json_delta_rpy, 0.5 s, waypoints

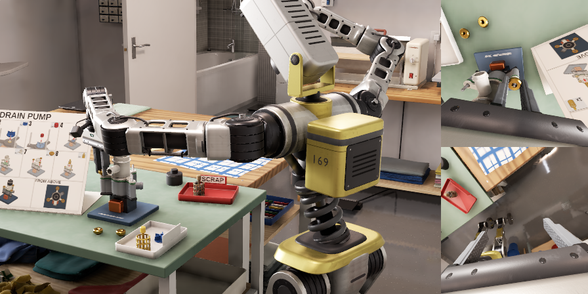R 370 -350 360, 0 0 -100, 0 -100 0, 110. L 560 278 135, -2 -3 -100, 100 0 -2, 23. Base. Camera -962 1222 704, 71 -65 -27, -68 -74 0

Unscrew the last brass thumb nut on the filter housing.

{"right": {"position": {"x": 0.3, "y": 0.0, "z": -0.2}}, "left": {"position": {"x": 0.7, "y": 0.0, "z": 0.2}, "rotation": {"roll": 0.2, "pitch": 0.7, "yaw": -6.3}, "grip": 0.35}, "base": {"forward": 0.1, "left": 0.1, "turn_left": 0.0}}
